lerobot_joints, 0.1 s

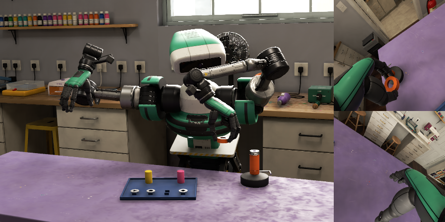R joints 130 87 -72 119 84 -101 45, 444 -366 1061, 0 0 -100, 96 -29 0, 96, tips 15 -12 123, 21 106 124, 4 106 125, -13 107 122, -28 104 102. L joints 149 24 -121 89 104 -111 138, 541 192 984, 1 0 -100, -2 -100 0, 33, tips 15 -21 124, 24 -69 125, 6 -70 126, -10 -43 56, -22 -42 51. Torso joints 126. Base. Camera 2161 484 1401, -94 -28 -19, -28 96 -3
{"right_j1.pos": 130.1, "right_j2.pos": 86.9, "right_j3.pos": -71.9, "right_j4.pos": 119.1, "right_j5.pos": 84.2, "right_j6.pos": -100.7, "right_j7.pos": 45.1, "right_grip.pos": 100, "right_thumb_x.pos": 15.0, "right_thumb_y.pos": -12.0, "right_thumb_z.pos": 123.1, "right_index_x.pos": 21.1, "right_index_y.pos": 105.6, "right_index_z.pos": 124.2, "right_middle_x.pos": 4.0, "right_middle_y.pos": 106.3, "right_middle_z.pos": 125.3, "right_ring_x.pos": -12.5, "right_ring_y.pos": 106.7, "right_ring_z.pos": 121.6, "right_little_x.pos": -28.1, "right_little_y.pos": 104.4, "right_little_z.pos": 102.2, "left_j1.pos": 149.2, "left_j2.pos": 24.5, "left_j3.pos": -121.3, "left_j4.pos": 89.4, "left_j5.pos": 103.9, "left_j6.pos": -110.6, "left_j7.pos": 137.6, "left_grip.pos": 34, "left_thumb_x.pos": 15.3, "left_thumb_y.pos": -21.2, "left_thumb_z.pos": 124.3, "left_index_x.pos": 23.5, "left_index_y.pos": -68.5, "left_index_z.pos": 125.2, "left_middle_x.pos": 6.2, "left_middle_y.pos": -69.6, "left_middle_z.pos": 125.6, "left_ring_x.pos": -10.0, "left_ring_y.pos": -43.1, "left_ring_z.pos": 55.9, "left_little_x.pos": -21.8, "left_little_y.pos": -41.5, "left_little_z.pos": 50.9, "t1.pos": 126.3, "forward.pos": 0.0, "left.pos": 0.0, "turn_left.pos": 0.0}

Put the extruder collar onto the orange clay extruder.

{"right_j1.pos": 130.0, "right_j2.pos": 87.0, "right_j3.pos": -72.0, "right_j4.pos": 119.2, "right_j5.pos": 84.2, "right_j6.pos": -100.5, "right_j7.pos": 45.2, "right_grip.pos": 100, "right_thumb_x.pos": 14.9, "right_thumb_y.pos": -12.0, "right_thumb_z.pos": 123.1, "right_index_x.pos": 21.1, "right_index_y.pos": 105.6, "right_index_z.pos": 124.3, "right_middle_x.pos": 3.9, "right_middle_y.pos": 106.3, "right_middle_z.pos": 125.3, "right_ring_x.pos": -12.6, "right_ring_y.pos": 106.7, "right_ring_z.pos": 121.6, "right_little_x.pos": -28.1, "right_little_y.pos": 104.3, "right_little_z.pos": 102.2, "left_j1.pos": 151.6, "left_j2.pos": 31.1, "left_j3.pos": -124.1, "left_j4.pos": 92.7, "left_j5.pos": 104.5, "left_j6.pos": -113.4, "left_j7.pos": 140.8, "left_grip.pos": 19, "left_thumb_x.pos": 16.3, "left_thumb_y.pos": -35.7, "left_thumb_z.pos": 121.3, "left_index_x.pos": 22.6, "left_index_y.pos": -61.9, "left_index_z.pos": 123.6, "left_middle_x.pos": 6.1, "left_middle_y.pos": -62.4, "left_middle_z.pos": 123.4, "left_ring_x.pos": -10.3, "left_ring_y.pos": -42.5, "left_ring_z.pos": 56.0, "left_little_x.pos": -21.3, "left_little_y.pos": -41.3, "left_little_z.pos": 51.1, "t1.pos": 127.0, "forward.pos": -0.1, "left.pos": 0.0, "turn_left.pos": 0.0}
